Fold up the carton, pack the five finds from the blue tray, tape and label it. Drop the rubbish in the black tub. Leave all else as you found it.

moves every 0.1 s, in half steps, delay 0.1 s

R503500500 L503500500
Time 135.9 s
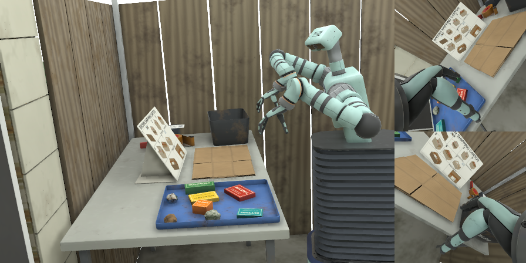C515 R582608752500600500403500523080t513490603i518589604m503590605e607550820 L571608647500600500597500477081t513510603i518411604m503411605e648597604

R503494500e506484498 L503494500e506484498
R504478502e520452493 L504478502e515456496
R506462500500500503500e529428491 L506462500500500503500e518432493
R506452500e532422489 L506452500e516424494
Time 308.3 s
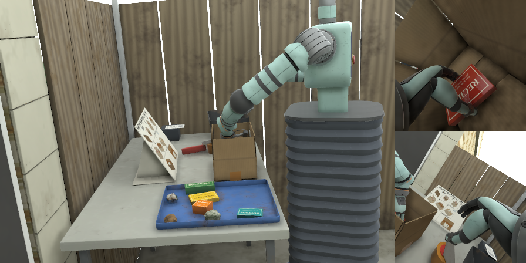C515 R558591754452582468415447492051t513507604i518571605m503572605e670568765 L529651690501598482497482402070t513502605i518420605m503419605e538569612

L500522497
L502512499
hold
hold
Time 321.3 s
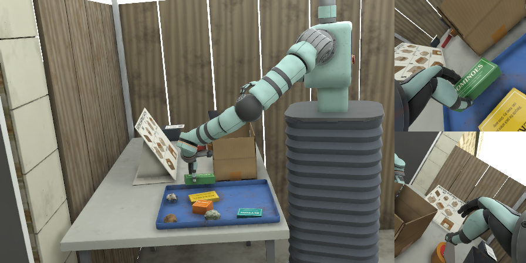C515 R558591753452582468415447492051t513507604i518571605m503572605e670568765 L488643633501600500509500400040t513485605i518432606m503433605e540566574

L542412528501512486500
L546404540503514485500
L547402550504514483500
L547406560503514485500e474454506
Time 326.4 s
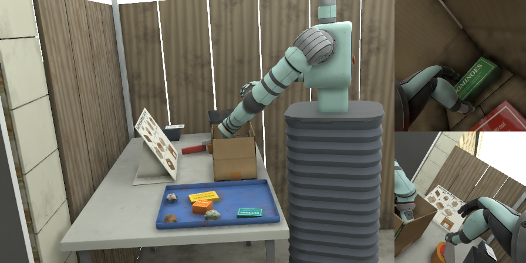C515 R558591754452582468415447492051t513507604i518571605m503572605e670568765 L531652712500600500498500400057t513495604i518426605m504426605e547571630

L500420497
L502406499
L503396497
L503392497
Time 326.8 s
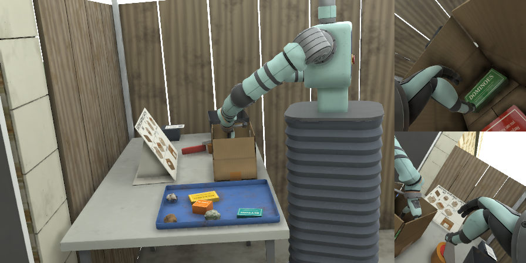C515 R558591754452582468415447492051t513507604i518571605m503572605e670568765 L530637712500600500498500400057t513495604i518426605m504426605e538563624

L502394499
L500404500
L500420500
L502452499
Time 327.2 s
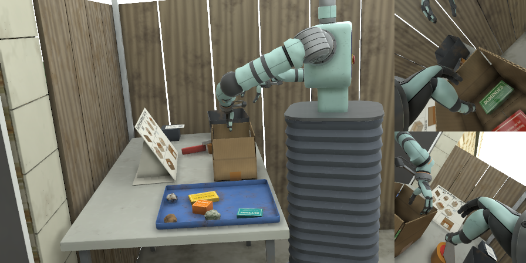C515 R558591754452582468415447492051t513507604i518571605m503572605e670568765 L531614712500600500498500400057t513495604i518426605m504426605e530551619

L500484497
hold
hold
L490494472503500497500t500502500i500498500m500498500e490492469
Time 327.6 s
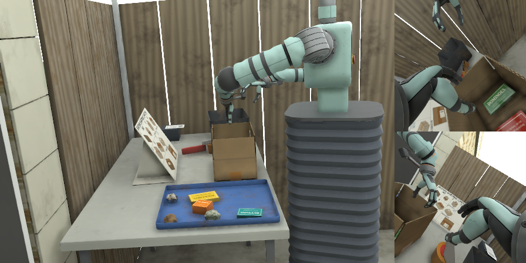C515 R558591754452582468415447492051t513507604i518571605m503572605e670568765 L531608712500600500497500400057t513495604i518426605m504426605e528548618

L478486443507498496500t500508500i500492500m500492500e483490436
L470482418510496494500t500513499i500487500m500487500
L466482403512496493500t500513498i500487499m500487500
L463486393512494493500t500509499
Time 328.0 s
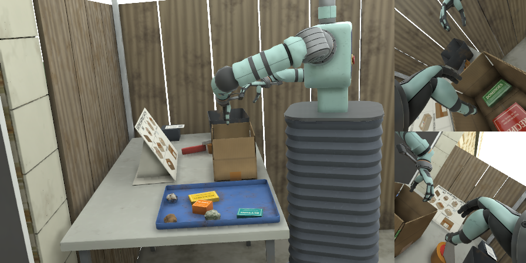C515 R558591754452582468415447492051t513507604i518571605m503572605e670568765 L525605699503600506500506400076t513504604i518415605m504416605e525546599

L462490389509494492500
L460496387508494494500
L462504386506494495500
L463512387503494495500
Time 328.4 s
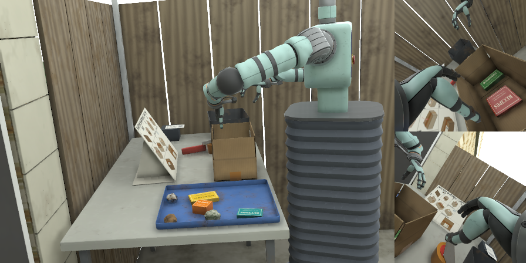C515 R558591754452582468415447492051t513507604i518571605m503572605e670568765 L518603678507599513504513401081t512511603i518411604m504411605e527545580

L463522387502492496500
L466532390500492497500
L467540395497492500500
L468550399493492501500
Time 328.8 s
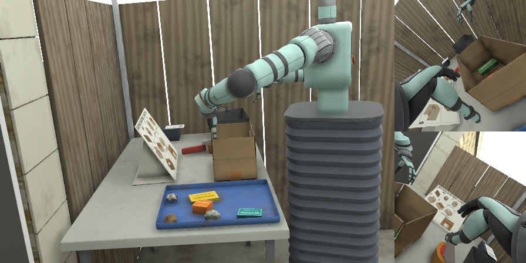C515 R558591754452582468415447492051t513507604i518571605m503572605e670568765 L510607654509598516510515402081t512511603i518411604m504411605e535545562

L469558404491492502500
L470568411491494505500
L472576417490494506500
L475582424487492506500e516526497
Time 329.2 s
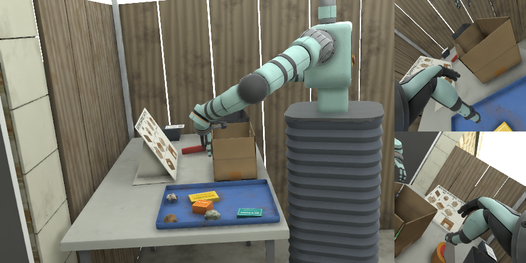C515 R558591754452582468415447492051t513507604i518571605m503572605e670568765 L502620632506599511515510402081t512511603i518411604m504411605e542549553

L478586433487492506500e511530507
L481580446490494506500
L484570459490496506500
L492542478
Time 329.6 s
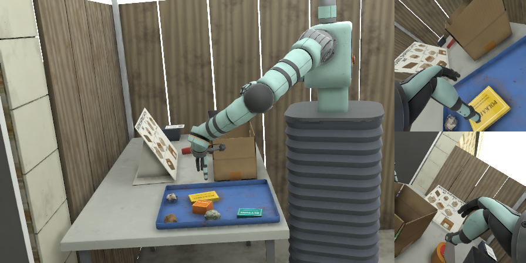C515 R558591753452582468415447492051t513507604i518571605m503572605e670568765 L497638617502600503520503402081t512511603i518411604m504411605e546556554

L498512494
hold
hold
hold
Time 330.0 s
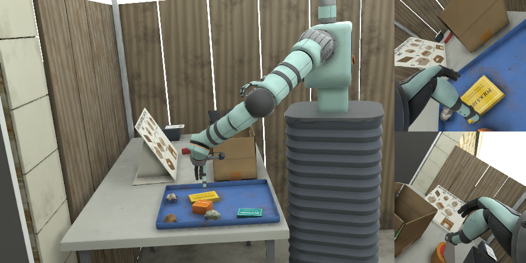C515 R558591754452582468415447492051t513507604i518571605m503572605e670568765 L495643614501600500521500402081t512511603i518411604m504411605e547559556

hold
hold
L500502503
hold
hold
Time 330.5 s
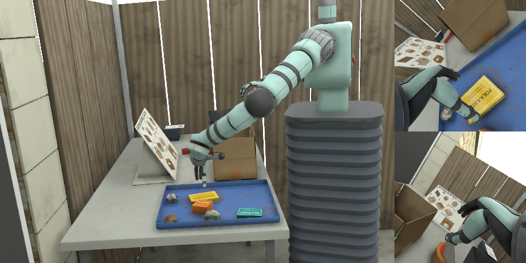C515 R558591754452582468415447492051t513507604i518571605m503572605e670568765 L495643614500600500521500402081t512511603i518411604m504411605e546559556

hold
L502522499
L501544502
L501552502
L500554500
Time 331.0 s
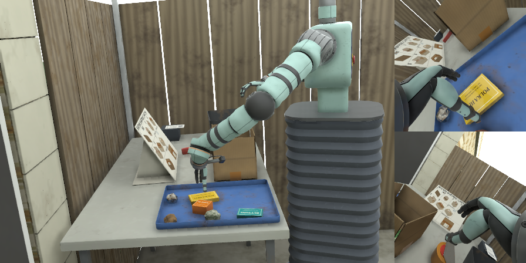C515 R558591753452582468415447492051t513507604i518571605m503572605e670568765 L495648614501600500521500402081t512511603i518411604m504411605e547563559

L500546500
L502536499
L502518499
L502506499
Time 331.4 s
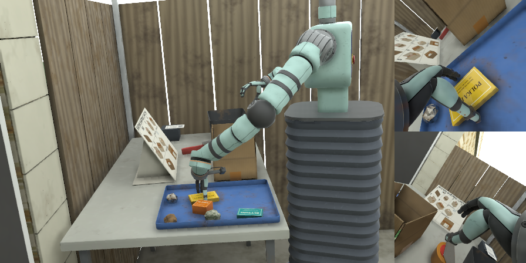C515 R558591754452582468415447492051t513507604i518571605m503572605e670568765 L495658614501600500521500402081t512511603i518411604m504411605e549571565

hold
hold
Lt500498501i500501501m500503500
Lt500496501i500503501m500506500
Li500504501
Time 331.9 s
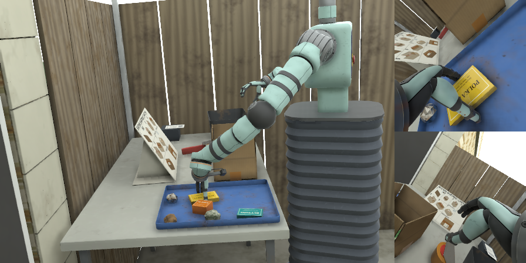C515 R558591754452582468415447492051t513507604i518571605m503572605e670568765 L495658614500600500521500402081t513511603i518411604m504411605e549571565

Lt500495501i500505501m500506500
Lt500495501i500502500m500506500
Li500500499m500505500
Lt500502500i500494498m500505500
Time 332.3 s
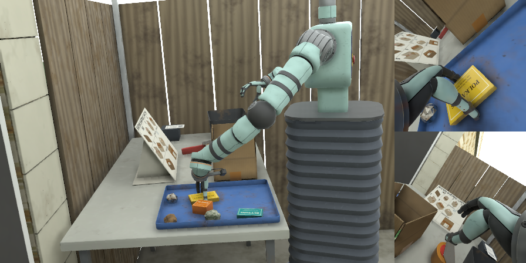C515 R558591754452582468415447492051t513507604i518571605m503572605e670568765 L495658614500600500521500402076t512507604i518419607m504419605e549571565

Lm500505500
Lm500505500
Lm500505501
Lm500505500
